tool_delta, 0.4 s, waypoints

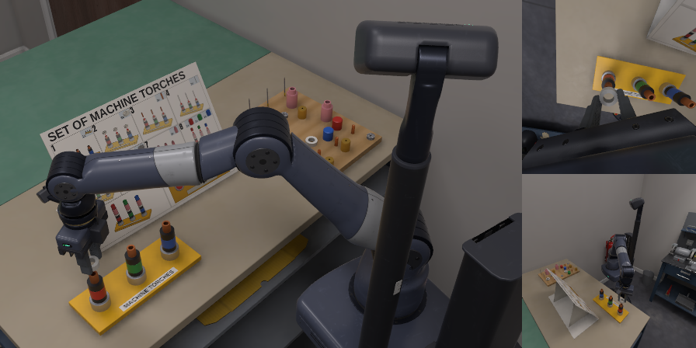R -332 990 833, -1 100 0, 26 0 97, 31. Base. Camera 1147, 0 67 74, 100 0 0

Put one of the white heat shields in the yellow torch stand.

R501499509500500501469 B500500500
